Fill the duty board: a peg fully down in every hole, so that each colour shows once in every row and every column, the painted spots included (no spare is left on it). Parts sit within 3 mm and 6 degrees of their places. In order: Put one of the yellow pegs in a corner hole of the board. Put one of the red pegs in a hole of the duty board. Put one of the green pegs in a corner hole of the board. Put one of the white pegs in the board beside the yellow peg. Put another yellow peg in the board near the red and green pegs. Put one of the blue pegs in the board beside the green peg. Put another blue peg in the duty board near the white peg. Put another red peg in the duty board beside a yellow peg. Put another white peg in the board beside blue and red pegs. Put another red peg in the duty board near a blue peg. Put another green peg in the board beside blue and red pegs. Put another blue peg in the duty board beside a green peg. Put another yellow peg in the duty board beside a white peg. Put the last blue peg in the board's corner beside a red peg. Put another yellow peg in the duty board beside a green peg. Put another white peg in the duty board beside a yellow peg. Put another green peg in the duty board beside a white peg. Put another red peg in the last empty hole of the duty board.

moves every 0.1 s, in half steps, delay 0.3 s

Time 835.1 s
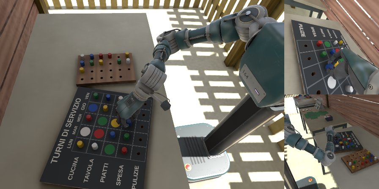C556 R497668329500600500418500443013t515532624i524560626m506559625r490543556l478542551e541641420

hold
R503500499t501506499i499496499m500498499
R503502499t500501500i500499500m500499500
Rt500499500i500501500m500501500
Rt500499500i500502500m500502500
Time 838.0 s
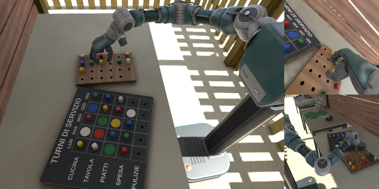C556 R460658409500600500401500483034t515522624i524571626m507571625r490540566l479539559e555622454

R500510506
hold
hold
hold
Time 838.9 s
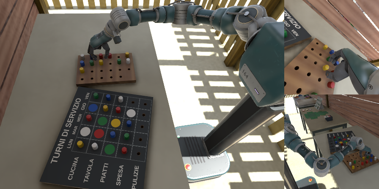C556 R457663414500600500401500485031t515523624i524568625m507569625r490540566l479539559e556623454

R503520497t500503500i500496500m500496500
R503510497i500499499m500498499
R501504498t500506498i499497499m499495498r500500498l500500499
Rt501514495i499495498m499494497r500500497l501500497
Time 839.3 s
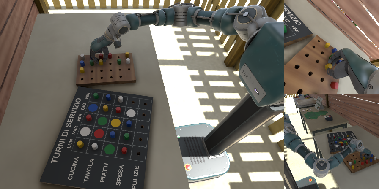C556 R457669414500600500401500485015t515531625i524562626m507561626r490540566l479539559e556625454

Rt501515495i499494499r500500497
Ri499493498m500493497r500500497l501501497
Rr500500497
Rr500500497l500500498
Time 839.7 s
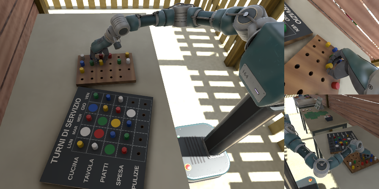C556 R457669414500600500401500485012t515534624i524562625m506560625r490540563l479539557e556625454

Rr500500497l500500498
hold
Rr500501497l500501498
R503496499
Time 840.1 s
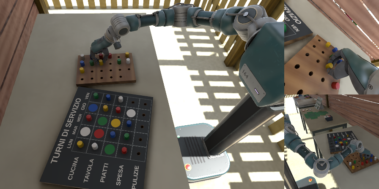C556 R457669414500600500401500485012t515534624i524562625m506559625r490540559l479540554e556625454

R503488499
R503478499r500501499l500501499
R503466499
R503452497
R505434493r499501499l500501499e492476506
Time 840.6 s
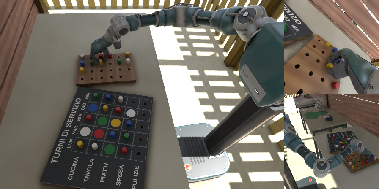C556 R457667414500600500401500485012t515534624i524562625m506559625r490541557l478541552e556625454

R518428479500498500500e493474508
R538436454500492500500e497480508
R554452432500488500500
R558466425500488500500
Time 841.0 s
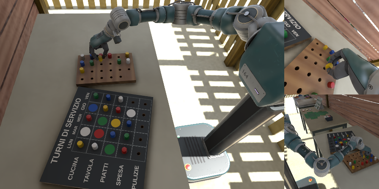C556 R458656413499600500401499485012t515534624i524562625m506559625r490542556l478542551e555620455

R559480423501488498500
R559492423499486497500
R560496422498486499500
R561498424500486500500
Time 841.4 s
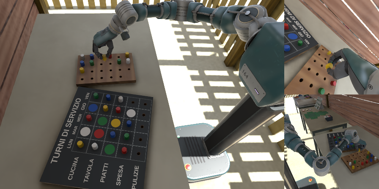C556 R468649400499600500402499478012t515534624i524562625m506559625r489542556l478542551e555619456

R562500422500486500500
R562504422500486500500
R565510419500486500500
R569512414498486499500
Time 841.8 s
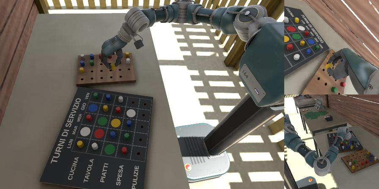C556 R481648383499600500405499468012t515534624i524562625m506559625r489542556l478542551e554622454

R566520415499486497500e483524471
R559530423501486498500
R546540442500490500500
R533550461500494500500
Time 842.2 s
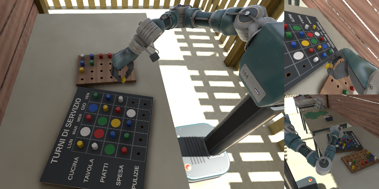C556 R493651366500600500409500459012t515534624i524562625m506559625r489542556l478542551e551627448

R519546477498496499500
R508534490
R503518497
R503508499
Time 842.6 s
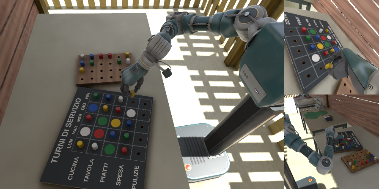C556 R500660358500600500411500454012t515534624i524562625m506559625r489542556l478542551e551633444

hold
hold
hold
hold
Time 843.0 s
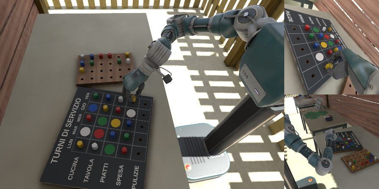C556 R500663357500600500411500454012t515534624i524562625m506559625r489542556l478542551e552634444

hold
R503498499502500501500
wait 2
R503500499499500502500
R502502501499500504500
R502506501497500508500
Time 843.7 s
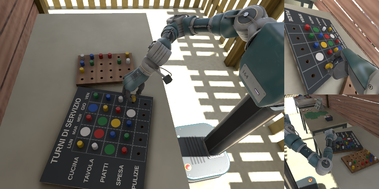C556 R500663357500600500411500454012t515534624i524562625m506559625r489542556l478542551e551634444

R502508501
R504512499
R503512499
R503512499
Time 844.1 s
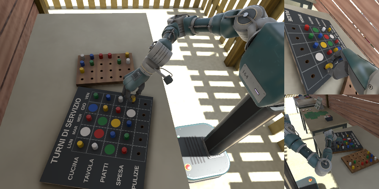C556 R500664358496600499412496454012t515534624i524562625m506559625r489542556l478542551e553634445

R503512499
R503512499
R503512499
R503508499
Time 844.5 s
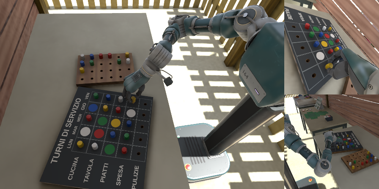C556 R500666358497600499412496454012t515534624i524562625m506559625r489542556l478542551e554635445

R503504499
hold
hold
Ri498492498m500494498r500501500
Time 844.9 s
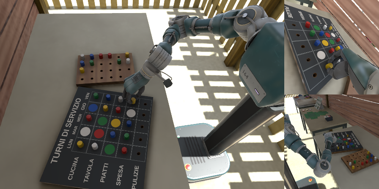C556 R500668358496600499412496454012t515534624i524562625m506559625r489542556l478542551e555636445

hold
Rt500508498i499495499m500496499
R503500499t500501500i500499500m500499500r500499500
R503502499t500499500i501501500m500501500
Rt500499500i500502500
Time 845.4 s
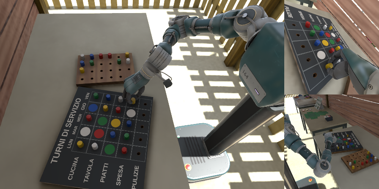C556 R500668358496600499412496454012t515533624i523562625m506560625r490543556l478542551e555636445

R501498498t500498499i500502499m500502499
R501494498t500498500i500502500m500503500
R500480500t500493500i500507500m500510500r500499502l500499502
R500460500t500492500r500499504l500499503
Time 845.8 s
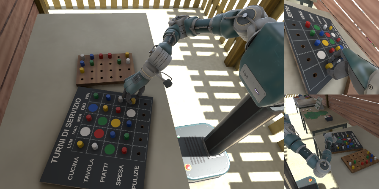C556 R500669358497600499412497454017t515531624i524564625m506562625r490542556l478542551e555636445

R491442507t500494500l500499503
R473440522r500499506l501498505
R450450539t500499501l501499503
R429466555503500499500r500500504l500500503
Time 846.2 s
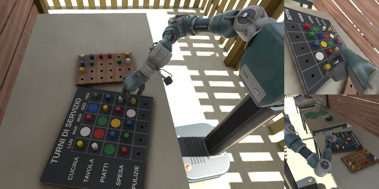C556 R499660359496600499412496453032t515523624i524571625m506571625r490541560l478541554e553634445

R415482565t500499500r500500502l500500502
R409492570r500500502
R411498570500500500500
R411498570l501500501
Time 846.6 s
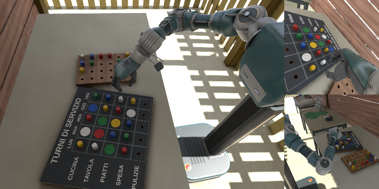C556 R484654371498600500412498453034t515522624i524571625m506571625r490540565l478540558e551627449

R412500568500500500500
R411498570
R412500568503498499500l500499501
R412504568
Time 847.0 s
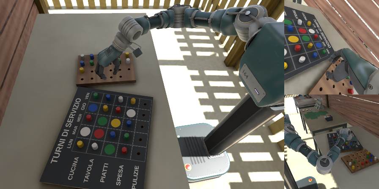C556 R466654385498600499412498453034t515522624i524571625m506571625r490540566l479540559e550624449

R412508568
R414512569
R420516565
R435522551502500501500
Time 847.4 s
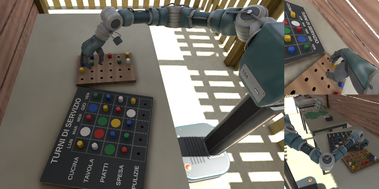C556 R447656400500600500412500452034t515522624i524571625m506571625r490540566l478539560e544622444

R456524535
R476520521
R490514511
hold
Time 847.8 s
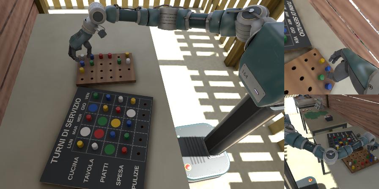C556 R436660409500600500412500452034t515522624i524571625m506571625r490540566l478539560e537620436

R503502499
hold
hold
R503512497t500501500i500499500m500498500
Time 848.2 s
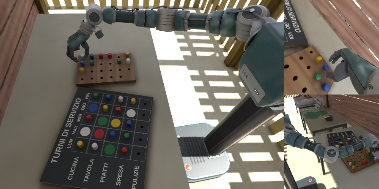C556 R434662410500600500412500452034t515522624i524571625m506571625r490540566l478539560e536620434

R503526497t500507500i500493500m500493500
R503532497t500511500i500488500m500489500
R503528499t500510500i500493500m500495500
R503518499t500503500i500495500m500495500
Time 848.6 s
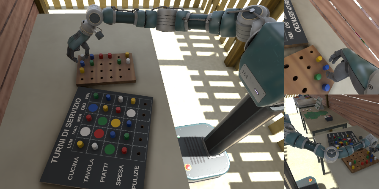C556 R434665410500600500412500452030t515524624i524569625m506569625r490540566l478539560e536621434

R504510499t500498500i500499500m500499500
Rt501502499i499496499m500497499r500500499l501500499
Rt501508497i499495498m500496498r500500497l501500497
R503500497t501506499i499497499m500498499
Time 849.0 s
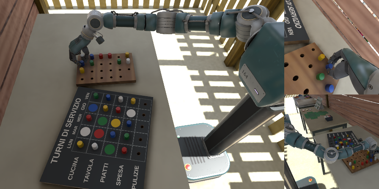C556 R434669410500600500412500452016t515530624i524561626m506561625r490540566l478539560e536623433

Rt500506499i499496499m500498499r500500497l501500497
Rt500507499m500497499r500500497l501501497
R503498499t501508498i499495499
Rt501510497i499494498m500495498r500500497l500500498
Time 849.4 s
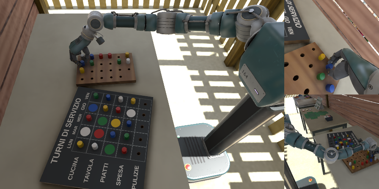C556 R434669410500600500412500452014t515531624i523561625m506560625r490540563l479539557e536623433

Ri499493498l500500498
Rr500501497l500500498
R503494499
R503488499r500501498l500501498
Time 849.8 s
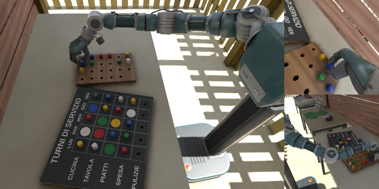C556 R434669410500600500412500452013t515532624i523560625m507560625r490540559l479539554e536623433

R503478499
R503466499e496482505
R503452497r500501499l500501499
R506434494
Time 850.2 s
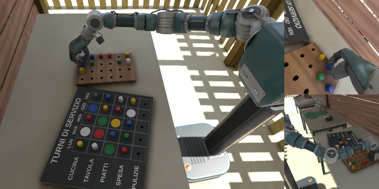C556 R434667410500600500412500452013t515532624i524560625m507560625r490541557l478541551e536623433

R519430477
R535432451500498500500r499502499
R551450427500494500500
R561468413500494500500t501511497m499495498
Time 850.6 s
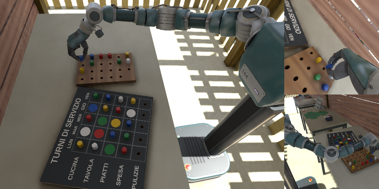C556 R436654407499600500412499452013t515532624i524560625m507560625r490542556l478541551e536618436

R564482410499494497500t501513496i499492498m499494498
R565492408499494497500t501515496m499493498
R563496406498494499500i499492497e504510499
R563500406500494500500
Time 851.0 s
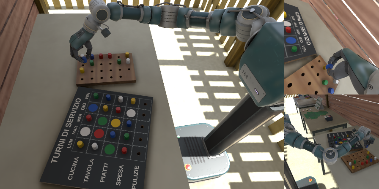C556 R446649393499600501414500449012t515532624i524560626m506559625r490543555l478541550e539620439

R565498408500494500500t501513496m500494497
R565500408500494500500t501512497i499493498m500495498
R565498408498494499500t501511497i499494498
R565498408498494499500
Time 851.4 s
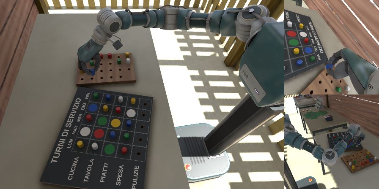C556 R460648372499600500416500445012t515532624i524559625m506559625r490543555l478541550e539622439

R565498408500492500500t501510497
R565500408501492498500i498495498m500496498
R563498408501494498500t501508498
R563498408500494500500t501506498i499496499m500498499r500500501l500500501e480510455
